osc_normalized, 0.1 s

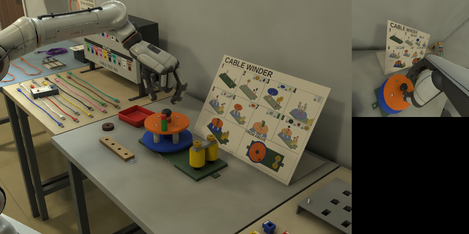R 629 -209 183, 3 -2 -100, 26 -96 3, 48, tips 20 32 176, 35 99 178, 9 102 178, -14 58 87, -31 56 79. Base. Camera -357 -873 700, 76 48 -45, 52 -85 -2

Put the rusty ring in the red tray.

[-0.003, 0.105, -0.031, 0.002, -0.001, -0.020, 0.33, 0.000, 0.000, 0.000, 0.000, 0.000, 0.000, 0.000, 0.000, 0.000, 0.000, 0.000, 0.000, 0.001, -0.003, 0.008, 0.000, 0.000, 0.000]
